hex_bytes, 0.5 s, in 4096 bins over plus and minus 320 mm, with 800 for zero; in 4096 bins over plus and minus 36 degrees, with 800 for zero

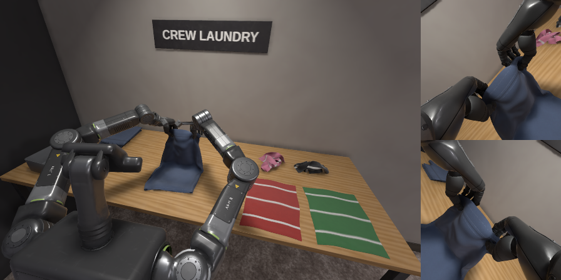R -76 502 895, -5 98 21, -23 -22 95, 1, tips 18 47 120, 22 64 126, 5 62 125, -13 57 122, -27 58 109. L -199 503 918, 12 98 19, -54 22 -81, 1, tips 17 -46 121, 22 -63 126, 4 -60 125, -13 -56 122, -27 -57 109. Base. Camera 733, 1 50 87, 100 -2 0

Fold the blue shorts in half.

80A80580A800800800FFF8008008008008008008008008008008008008008008008067FA809800800800FFF800800800800800800800800800800800800800800800800800800
